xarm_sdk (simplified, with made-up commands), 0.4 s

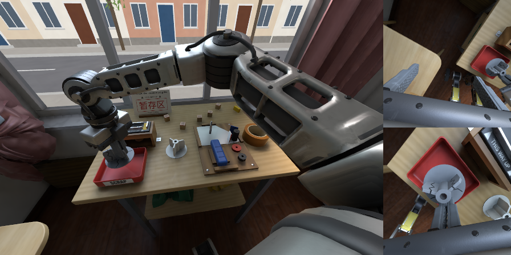R 445 53 108, 0 0 -100, 69 -72 0, 4. L 480 302 272, 0 0 -100, 0 -100 0, 110. Base. Head -25 40. Camera 117 -36 426, 70 -32 -64, -42 -91 0
right.set_servo_cartesian([444.7, 53.1, 108.2, -179.9, 0.1, 43.6])
right.set_gripper_position(30)
left.set_servo_cartesian([480.3, 302.0, 271.7, 180.0, 0.0, 0.0])
left.set_gripper_position(850)
base.move(0.0, 0.0, 0.0)
head.move(-25.0, 39.9)

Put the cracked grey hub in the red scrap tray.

right.set_servo_cartesian([451.1, 57.9, 52.0, -179.9, 0.1, 43.6])
right.set_gripper_position(0)
